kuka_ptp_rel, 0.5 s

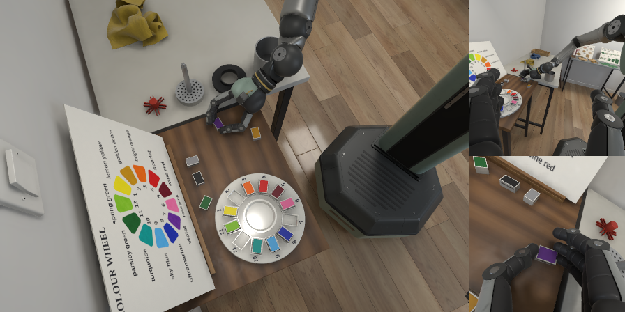R joints 1 75 -44 108 12 -41 144, 542 -480 26, 77 -24 -59, 2 -92 39, 21, tips 0 -21 144, 23 18 146, 0 18 146, -23 20 147. L joints 61 52 -60 92 -48 59 141, 515 86 327, -24 -97 -7, -97 23 10, 126, tips 0 76 145, 23 -74 147, 0 -74 147, -23 -74 147. Torso joints 760. Camera 788 -184 748, -27 -26 -93, -69 72 0

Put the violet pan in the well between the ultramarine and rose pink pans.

R: PTP_REL {A1 2.80, A2 3.06, A3 -0.55, A4 5.28, A5 -4.14, A6 0.65, A7 1.01}
R: GRIP(19.2)
L: PTP_REL {A1 0.02, A2 -0.03, A3 -0.05, A4 -0.06, A5 -0.01, A6 0.02, A7 -0.05}
